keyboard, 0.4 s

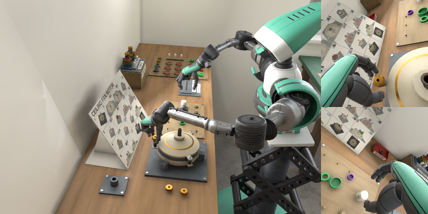R 168 775 1482, 0 100 -1, -100 0 10, 51, tips 15 14 124, 23 80 125, 6 80 125, -10 40 66, -22 39 60. L -2 824 1101, -1 100 0, 46 0 -89, 42, tips 15 -19 125, 24 -75 125, 6 -75 125, -10 -40 65, -21 -39 58. Base. Camera 926, 2 52 85, 100 -3 0

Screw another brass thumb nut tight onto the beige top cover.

R> x1 L> d18 r33 s34 l1 x1
